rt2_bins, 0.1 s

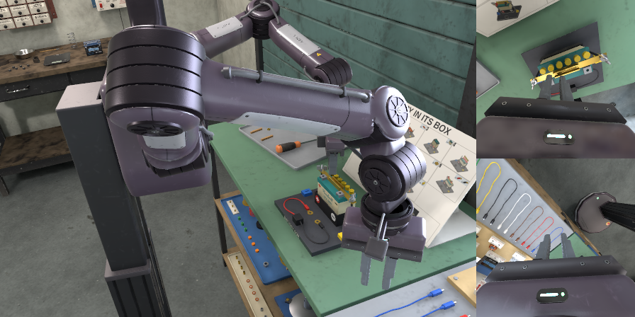R 355 -430 294, 0 1 -100, -87 50 1, 21. L 485 79 158, 0 0 -100, -29 -96 0, 15. Base. Camera 102 -843 814, 11 84 -52, 98 -17 -8

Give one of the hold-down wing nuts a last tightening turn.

0 128 128 128 128 128 128 207 129 122 128 128 129 144 221 128 128 128
